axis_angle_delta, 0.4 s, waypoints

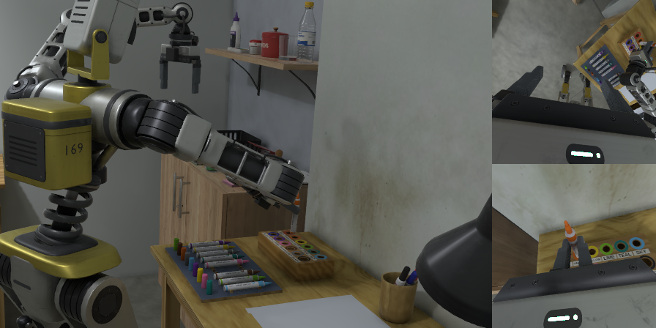R 584 -230 889, 71 -44 -55, -53 -85 0, 14. L 487 129 1200, 0 0 -100, 0 -100 0, 110. Base. Camera -841 -1046 1400, 80 55 -23, 58 -81 6

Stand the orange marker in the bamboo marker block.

right position: 0.6 -0.1 -0.8; rotation: -0.50 -0.86 0.11 3.2; gripper: 0.0
left position: -0.1 0.0 0.1
base: 0.0 0.0 0.0
